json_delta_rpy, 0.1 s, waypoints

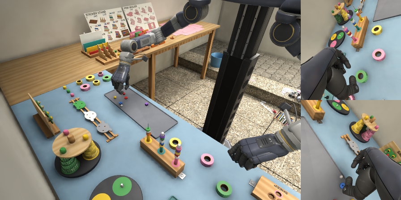R 496 -299 899, 3 1 -100, 89 45 3, 13, tips 18 27 106, 17 66 108, 6 43 74, -9 40 66, -21 39 59. L 471 319 942, 1 -2 -100, -66 75 -2, 11, tips 18 -29 106, 17 -65 108, 7 -44 74, -10 -40 66, -22 -39 60. Base. Camera 907 356 1444, -53 -58 -62, -74 67 0

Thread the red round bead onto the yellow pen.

{"right": {"position": {"x": -22.8, "y": -41.1, "z": -23.5}, "rotation": {"roll": -0.3, "pitch": 0.3, "yaw": -0.1}, "thumb": {"thumb_x": -0.7, "thumb_y": -0.2, "thumb_z": 0.4}, "index": {"index_x": -0.1, "index_y": 0.7, "index_z": -0.1}, "middle": {"middle_x": 0.0, "middle_y": 0.1, "middle_z": 0.2}, "ring": {"ring_x": 0.0, "ring_y": -0.2, "ring_z": -0.4}, "little": {"little_x": 0.2, "little_y": 0.0, "little_z": 0.1}}, "left": {"position": {"x": 0.2, "y": 1.1, "z": -0.5}, "rotation": {"roll": 0.1, "pitch": 0.0, "yaw": -0.6}, "thumb": {"thumb_x": 0.0, "thumb_y": -0.1, "thumb_z": 0.0}, "index": {"index_x": 1.6, "index_y": 0.2, "index_z": 0.1}, "middle": {"middle_x": 0.0, "middle_y": 0.0, "middle_z": -1.5}, "ring": {"ring_x": 0.0, "ring_y": 0.0, "ring_z": 0.1}, "little": {"little_x": 0.2, "little_y": 0.0, "little_z": 0.0}}, "base": {"forward": -0.2, "left": 0.2, "turn_left": 0.0}}
